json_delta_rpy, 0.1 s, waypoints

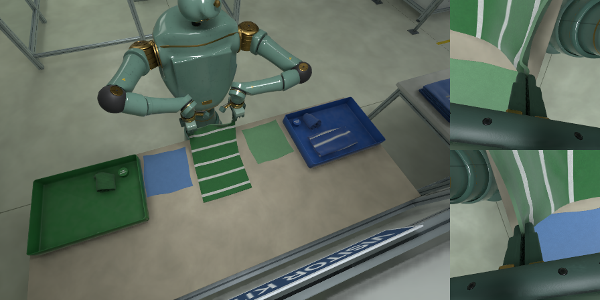R 290 -132 182, 0 -1 -100, 100 1 0, 3. L 289 113 193, 0 0 -100, -100 0 0, 2. Base. Camera 879 -190 1094, -42 19 -89, 33 94 4

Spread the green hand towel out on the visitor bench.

{"right": {"position": {"x": -0.2, "y": -0.2, "z": -9.6}, "rotation": {"roll": 0.0, "pitch": 0.1, "yaw": 0.0}, "grip": 0.02}, "left": {"position": {"x": 0.4, "y": 0.0, "z": -9.4}, "rotation": {"roll": 0.0, "pitch": 0.1, "yaw": 0.0}, "grip": 0.00}, "base": {"forward": 0.0, "left": -0.4, "turn_left": 0.0}}
